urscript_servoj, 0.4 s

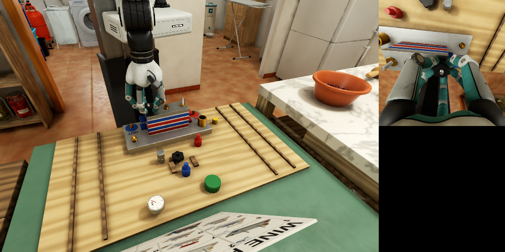R joints 23 26 128 0 25 130, 429 -159 140, 0 0 -100, -89 -45 0, 32, tips 0 -23 146, 22 -3 146, 14 18 147, -11 23 146, -23 -8 146. Torso joints 754. Base. Camera 914 -369 481, -61 48 -63, 60 80 3
servoj([0.4045, 0.4571, 2.2405, -0.0075, 0.4403, 2.2724])
rq_move(204)
set_thumb([0.000, -0.023, 0.146])
set_index([0.022, -0.003, 0.146])
set_middle([0.014, 0.018, 0.147])
set_ring([-0.011, 0.023, 0.146])
set_little([-0.023, -0.008, 0.146])
set_torso([0.754])
set_base([0.000, 0.000, 0.0000])

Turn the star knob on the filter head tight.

servoj([0.4042, 0.4561, 2.2462, -0.0080, 0.4368, 2.3778])
rq_move(228)
set_thumb([0.000, -0.019, 0.144])
set_index([0.017, -0.002, 0.144])
set_middle([0.008, 0.014, 0.143])
set_ring([-0.008, 0.015, 0.143])
set_little([-0.017, -0.005, 0.143])
set_base([0.000, 0.000, 0.0002])
